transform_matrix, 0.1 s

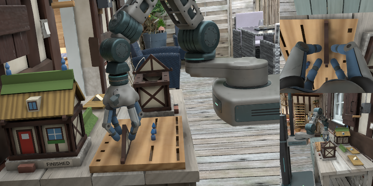R 471 164 84, 0 -1 -100, 68 -73 0, 44, tips 0 -31 158, 31 0 158, 0 31 158, -31 0 158. Base. Camera 315 1115 460, 10 -96 -25, -99 -8 -10
matrix: 0.729 0.684 -0.002 0.471 0.684 -0.729 -0.006 0.164 -0.006 0.003 -1.000 0.084; gripper: 0.044; thumb: 0.000 -0.031 0.158; index: 0.031 0.000 0.158; middle: 0.000 0.031 0.158; ring: -0.031 0.000 0.158
base: 0.000 0.000 0.000

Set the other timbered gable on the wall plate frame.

matrix: 0.729 0.684 0.003 0.472 0.684 -0.729 0.001 0.163 0.003 0.001 -1.000 0.083; middle: 0.000 0.032 0.158; ring: -0.032 0.000 0.158
